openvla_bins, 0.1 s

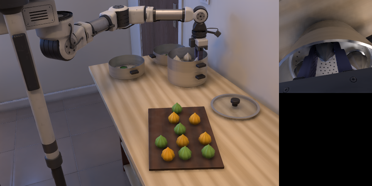R 284 -155 1390, 6 87 48, 14 47 -87, 32. Base. Camera 644, -6 -87 -48

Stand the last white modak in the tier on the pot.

128 128 128 128 128 128 115 128 128 128
